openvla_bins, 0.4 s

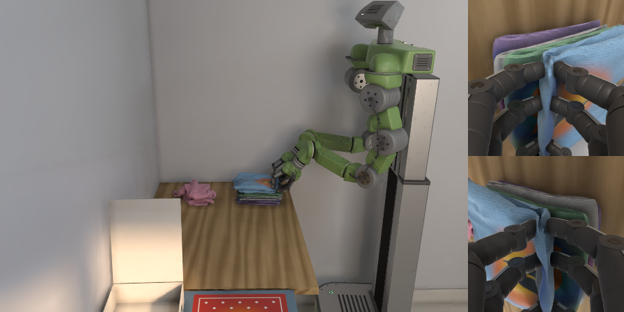R 207 107 2175, -61 76 24, 79 59 15, 2, tips 17 -11 144, 18 6 143, -18 9 144, -18 -9 144. L 199 145 2064, -59 69 42, -79 -59 -15, 2, tips 19 11 144, 18 -7 144, -18 -9 144, -18 9 144. Base. Camera 910, -1 -94 -33

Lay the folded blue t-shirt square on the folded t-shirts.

132 131 128 128 128 128 0 128 128 128 128 128 128 128 128 128 128 128 128 132 131 129 128 128 128 0 128 128 128 128 128 128 128 128 128 128 128 128 128 128 128
